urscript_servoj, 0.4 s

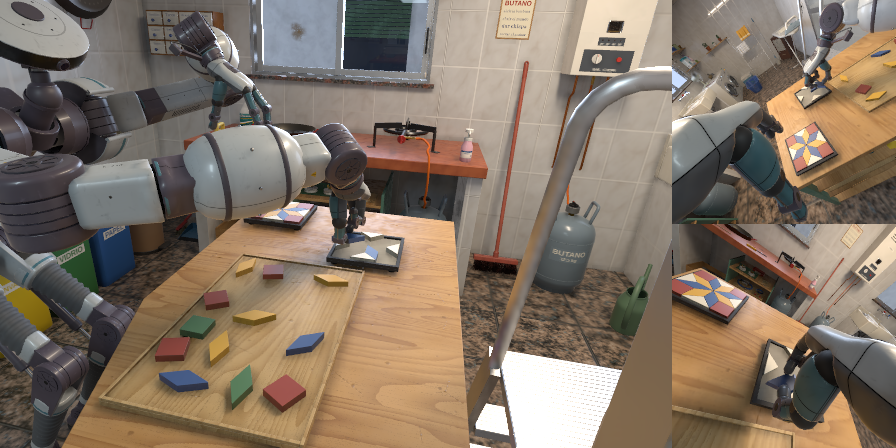R joints 126 26 -84 66 114 -65 -43, 905 2 58, 1 5 -100, 19 98 5, 11, tips 24 35 134, 26 78 135, 9 55 79. L joints 142 66 -68 136 86 -98 68, 550 220 244, 0 0 -100, -100 0 0, 119, tips 22 14 152, 30 -130 154, 6 -130 154. Torso joints 281. Camera 1055 -839 445, -19 90 -38, 97 22 4
servoj([2.2031, 0.4467, -1.4659, 1.1598, 1.9852, -1.1330, -0.7479]) # right
rq_move(231) # right
set_thumb([0.024, 0.035, 0.134]) # right
set_index([0.026, 0.078, 0.135]) # right
set_middle([0.009, 0.055, 0.079]) # right
servoj([2.4828, 1.1487, -1.1939, 2.3727, 1.4986, -1.7069, 1.1903]) # left
rq_move(0) # left
set_thumb([0.022, 0.014, 0.152]) # left
set_index([0.030, -0.130, 0.154]) # left
set_middle([0.006, -0.130, 0.154]) # left
set_torso([0.281])

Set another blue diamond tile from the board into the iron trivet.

servoj([2.1751, 0.3692, -1.4502, 1.0774, 2.0089, -1.1748, -0.8749]) # right
rq_move(255) # right
set_thumb([0.025, 0.044, 0.130]) # right
set_index([0.027, 0.069, 0.131]) # right
servoj([2.4853, 1.1479, -1.1919, 2.3726, 1.5015, -1.7081, 1.1915]) # left
set_torso([0.280])
